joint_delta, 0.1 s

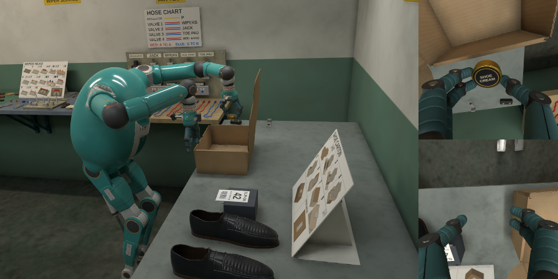R joints 86 76 -53 109 95 -98 -37, 466 -272 186, -1 0 -100, 0 100 0, 72, tips 0 -45 146, 12 44 147, -12 44 147. L joints 99 52 -67 87 82 -103 39, 555 194 167, 4 21 -98, -96 27 2, 40, tips 0 27 145, 12 -32 146, -12 -27 146. Torso joints 437. Base. Camera 867 -1546 735, -23 90 -37, 97 23 -6

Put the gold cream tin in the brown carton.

Rt500499500i500500500m500500500 L545415434433522509649485t500484495i500512497m500513496 B500500500
